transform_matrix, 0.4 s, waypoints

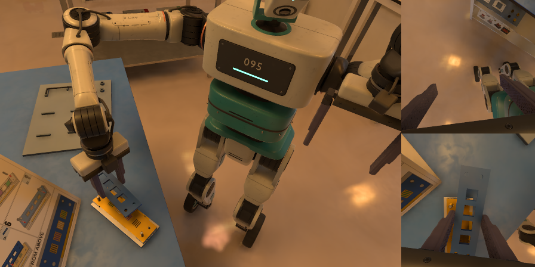R 494 -215 68, 0 -1 -100, -98 21 0, 54. L 263 264 315, 0 0 -100, 0 -100 0, 128. Base. Camera 737 162 745, -61 -30 -74, -51 86 7
right matrix: -0.212 -0.977 -0.005 0.494 -0.977 0.212 -0.009 -0.215 0.009 0.003 -1.000 0.068; gripper: 0.054
left matrix: 1.000 0.001 0.000 0.263 0.001 -1.000 0.001 0.264 0.000 -0.001 -1.000 0.315; gripper: 0.128
base: 0.000 0.000 0.000

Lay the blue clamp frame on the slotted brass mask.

right matrix: -0.098 -0.995 -0.003 0.523 -0.995 0.098 -0.004 -0.153 0.004 0.003 -1.000 0.063; gripper: 0.045
left matrix: 1.000 0.001 0.001 0.263 0.001 -1.000 0.000 0.264 0.001 0.000 -1.000 0.315
